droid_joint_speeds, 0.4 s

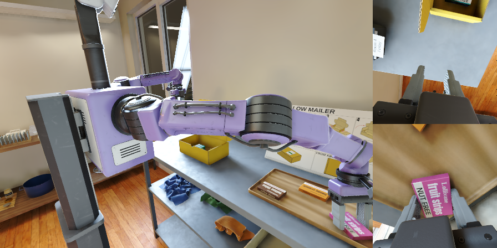R joints 102 71 45 60 -54 -81 -37, 446 -653 21, -12 -12 -99, 73 -69 -1, 56. L joints 107 41 79 73 -38 -113 -24, 600 254 246, 0 -6 -100, -100 4 0, 38. Torso joints 745. Base. Camera -155 -670 469, 63 73 -27, 74 -67 -8

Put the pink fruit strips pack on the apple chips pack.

[0.08, 0.04, 0.00, 0.05, -0.02, -0.07, 0.04, 0.44, 0.00, 0.00, 0.00, 0.00, 0.00, 0.00, 0.00, 0.60, 0.000, 0.000, 0.000, 0.000]
